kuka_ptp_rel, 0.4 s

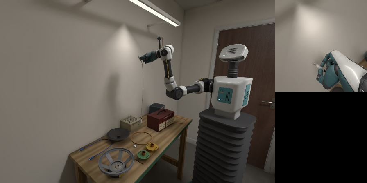R joints 79 10 86 -54 -99 91, 508 -457 682, 83 -44 -35, -47 -88 0, 0, tips 18 36 106, 19 56 108, 7 45 63, -10 43 56, -22 42 50. Torso joints 439. Base. Camera 1095 336 646, -57 -79 -22, -81 59 0

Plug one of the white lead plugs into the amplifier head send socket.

GRIP(0.0)
